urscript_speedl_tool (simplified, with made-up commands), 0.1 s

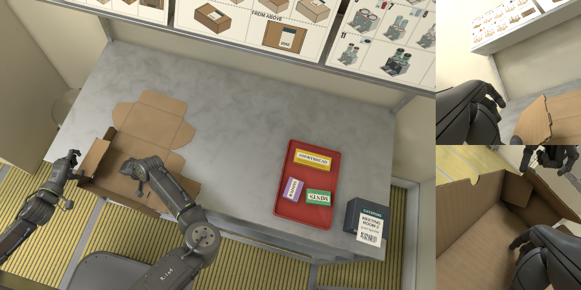R -281 1096 335, 0 100 0, -92 0 39, 49, tips 13 -2 104, 13 82 104, 5 37 63, -8 34 56, -18 33 50. L -428 996 354, 41 72 56, 8 59 -81, 29, tips 14 -11 91, 13 -68 92, 6 -37 63, -8 -34 56, -18 -33 50. Base. Camera 1829, 2 92 39, 100 -2 0

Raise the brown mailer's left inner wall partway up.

right: speedl(in_tool([0.000, 0.000, 0.000, 0.00, 0.00, 0.00]), a=5)
right: rq_move(107)
right: set_thumb([0.000, 0.000, 0.000])
right: set_index([0.000, 0.000, 0.000])
right: set_middle([0.000, 0.000, 0.000])
right: set_ring([0.000, 0.000, 0.000])
right: set_little([0.000, 0.000, 0.000])
left: speedl(in_tool([-0.067, -0.025, -0.009, 0.00, 0.00, 0.00]), a=5)
left: rq_move(163)
left: set_thumb([0.000, 0.000, 0.000])
left: set_index([0.000, 0.000, 0.000])
left: set_middle([0.000, 0.000, 0.000])
left: set_ring([0.000, 0.000, 0.000])
left: set_little([0.000, 0.000, 0.000])
set_base([0.000, 0.000, 0.00])
